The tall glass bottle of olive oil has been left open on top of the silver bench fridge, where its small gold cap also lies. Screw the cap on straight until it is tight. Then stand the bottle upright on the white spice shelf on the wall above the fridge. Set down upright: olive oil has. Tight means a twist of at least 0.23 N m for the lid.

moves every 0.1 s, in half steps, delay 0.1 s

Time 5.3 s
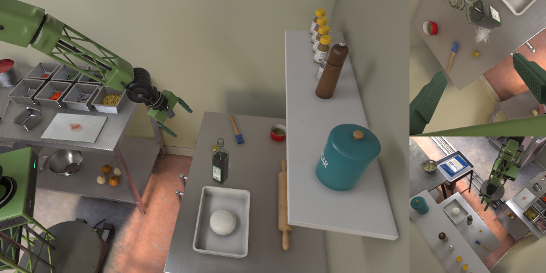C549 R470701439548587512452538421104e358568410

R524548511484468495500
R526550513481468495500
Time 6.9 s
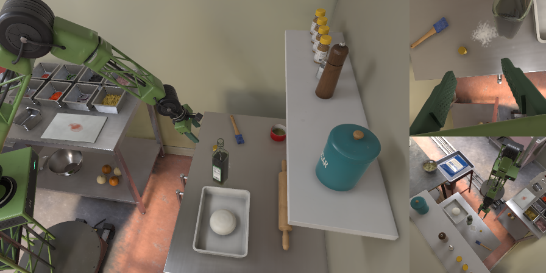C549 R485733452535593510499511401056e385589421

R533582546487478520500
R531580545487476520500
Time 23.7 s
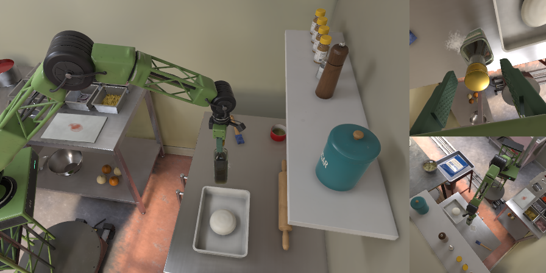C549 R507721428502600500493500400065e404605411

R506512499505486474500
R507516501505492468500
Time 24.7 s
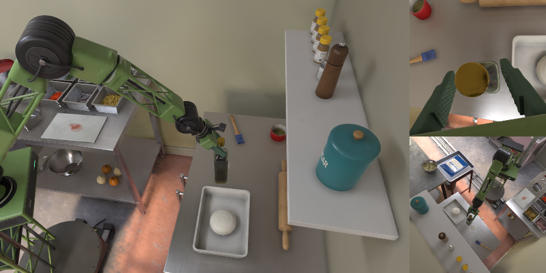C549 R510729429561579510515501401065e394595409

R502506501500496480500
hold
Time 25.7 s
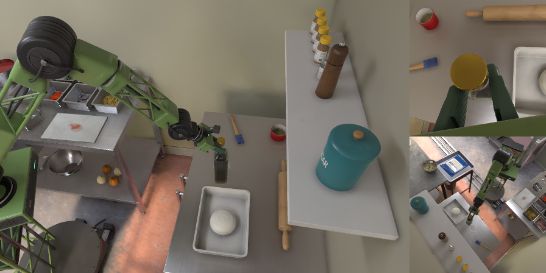C549 R511729429566574511517500401027e395595409

hold
hold
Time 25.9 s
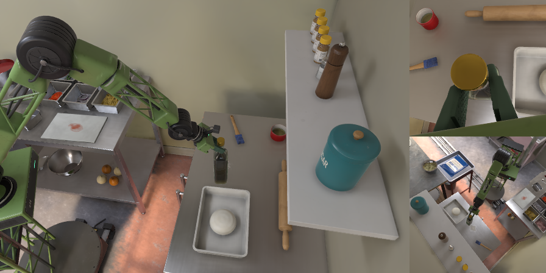C549 R511729429566574511517500401027e395595409

R500498500
R500488500
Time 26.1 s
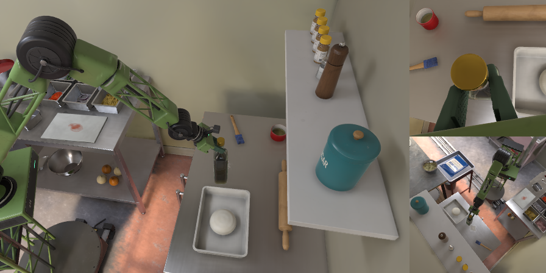C549 R511729429566574511517500401026e394595409

R500482500
R500476500
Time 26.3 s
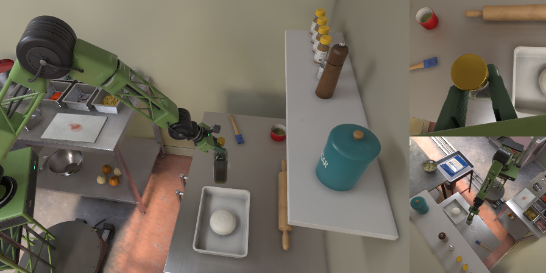C549 R511728429566575511517500401026e394594409

R500480500
R499484502
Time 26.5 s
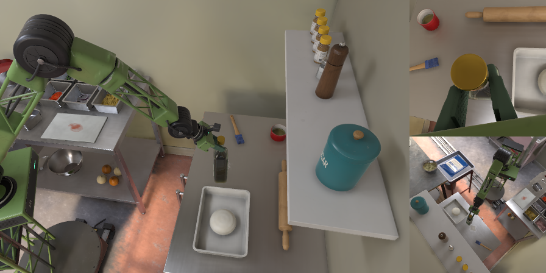C549 R511727429566574511517500401026e393593409

hold
hold
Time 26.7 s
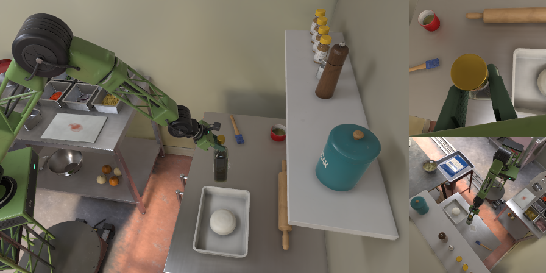C549 R511726429566574511517500401026e392593409

R498496499
hold
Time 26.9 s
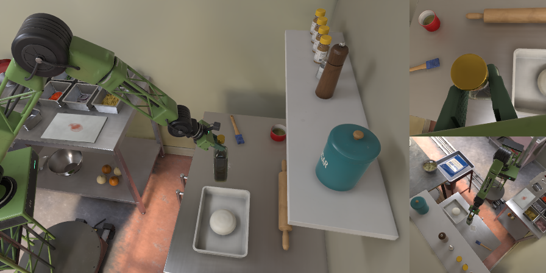C549 R511726429566574511517500401026e393593409

hold
R498494499
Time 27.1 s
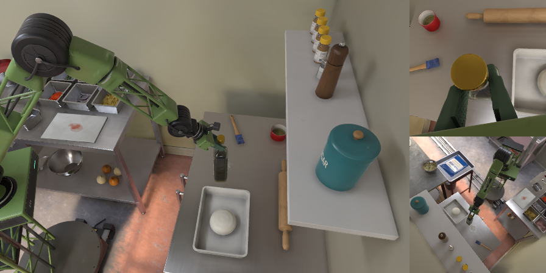C549 R511726429566574511517500401026e392593409

hold
hold
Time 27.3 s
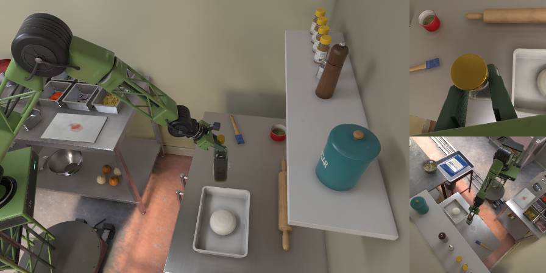C549 R511726429566574511517500401026e392593409

R498496499
hold
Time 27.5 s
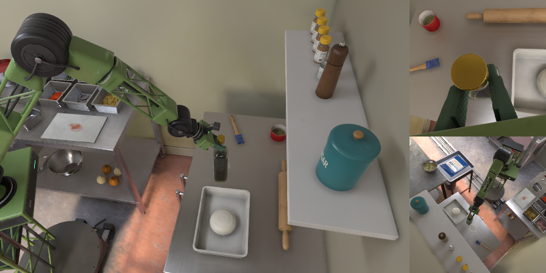C549 R511726429566574511517500401026e392593409

hold
R498490499
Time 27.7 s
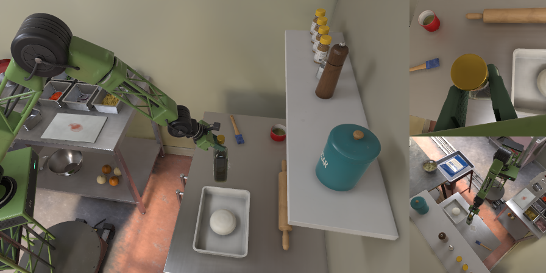C549 R511726428566574511517500401026e392593409

R498482499e498484499
R497472500e498472499
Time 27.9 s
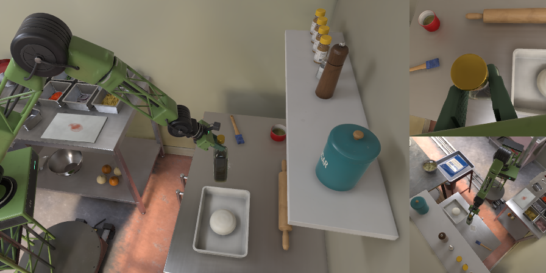C549 R511723428566574511517500401026e392592408

R499464502e500464500
R497456500e498458499
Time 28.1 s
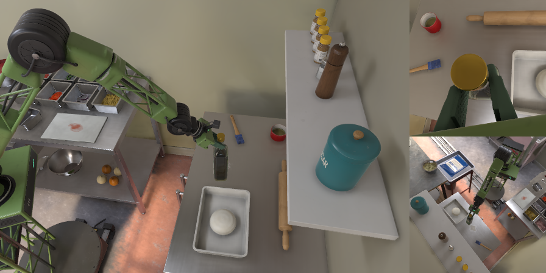C549 R511721429566574511517500401026e392588409

R498446499e494452498
R498442499e492450497
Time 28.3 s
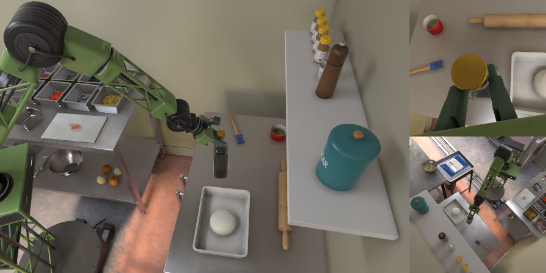C549 R511716428566574511517500401026e392583408

R500446500e494452498
R500452500e498456499
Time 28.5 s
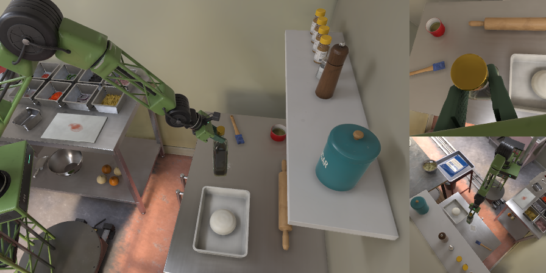C549 R511710428566574511517500401026e391578408

R497456500e498456499
R497454500e498456499
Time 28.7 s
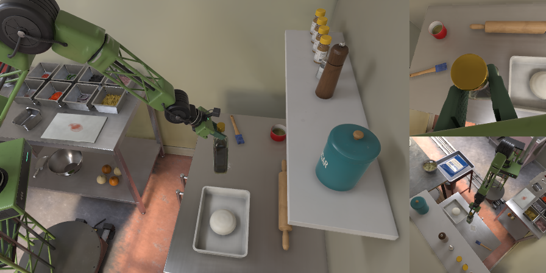C549 R511706428566574511517500401026e391573408

R498452499e497456498
R500454500e498458499
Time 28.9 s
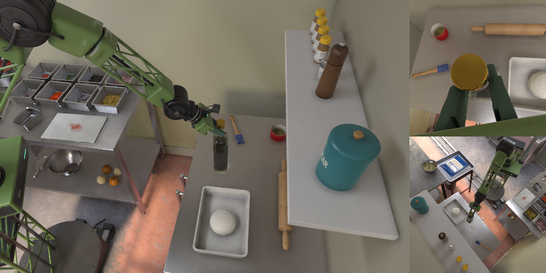C549 R511701428566574511517500401026e391569408

R500458500e500458500
R499456502e498456499
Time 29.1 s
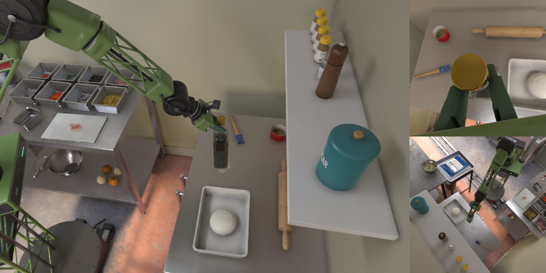C549 R511697428566574511517500401026e392564408

R497456500e498456499
R498452499e497456498
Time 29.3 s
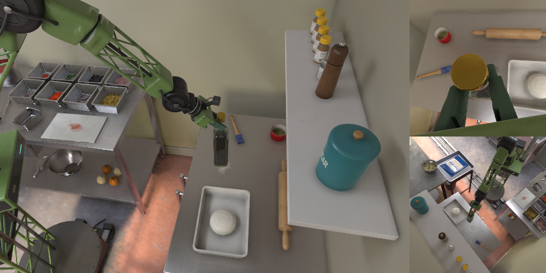C549 R511692429566574511517500401026e392560408

R498456499e498458499
R498454499e498456499
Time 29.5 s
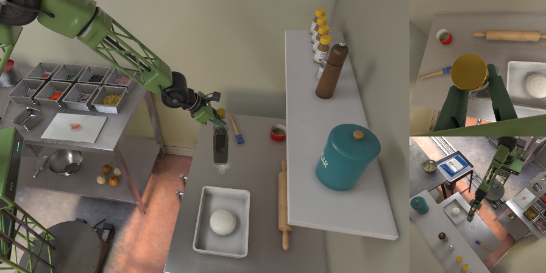C549 R511688428566574511517500401026e391556408

R497452500e497454498
R498454499e498456499
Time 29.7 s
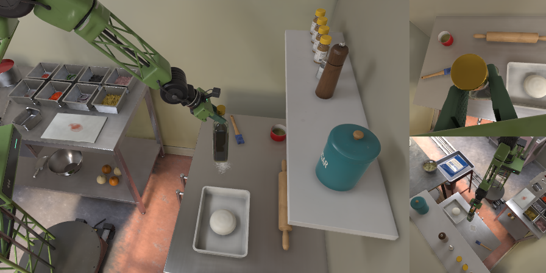C549 R511683428566574511517500401026e391551408

R498454499e498456499
R500454500e498456499
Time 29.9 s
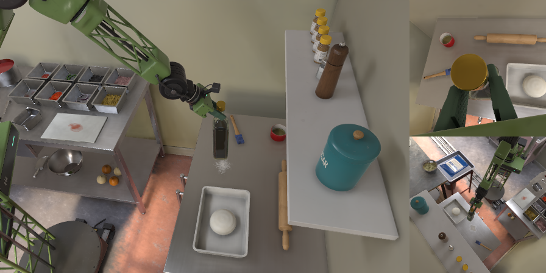C549 R511677428566574511517500401026e392546408

R499454502e498456499
R497452500e497456500
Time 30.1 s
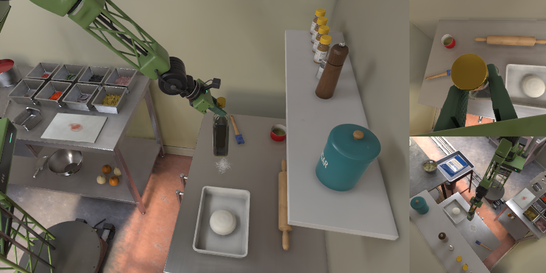C549 R511673429566574511517500401026e392542408

R498454499e497456498
R498456499e498458499
